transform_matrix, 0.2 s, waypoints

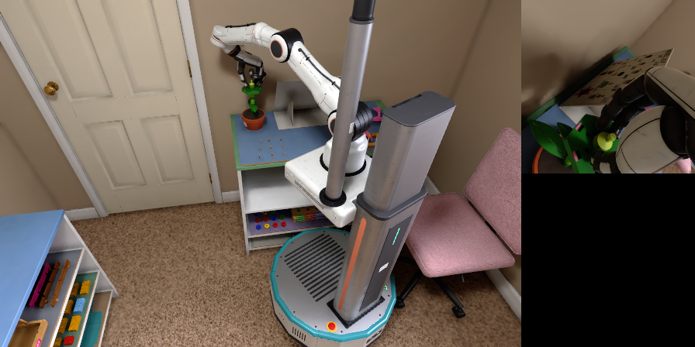R 764 -19 1018, 0 0 -100, -19 -98 0, 29, tips 21 41 177, 34 91 178, 8 92 178, -14 58 88, -31 56 79. Base. Camera -574 730 1766, 64 -37 -67, -53 -85 -4
matrix: 0.982 -0.186 0.000 0.764 -0.186 -0.982 -0.003 -0.019 0.000 0.003 -1.000 1.018; gripper: 0.029; thumb: 0.021 0.041 0.177; index: 0.034 0.091 0.178; middle: 0.008 0.092 0.178; ring: -0.014 0.058 0.088; little: -0.031 0.056 0.079
base: 0.000 0.000 0.000

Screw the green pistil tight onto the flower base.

matrix: 1.000 -0.021 -0.001 0.764 -0.021 -1.000 -0.004 -0.020 -0.001 0.004 -1.000 1.018; thumb: 0.021 0.040 0.177; ring: -0.014 0.058 0.091; little: -0.030 0.056 0.080
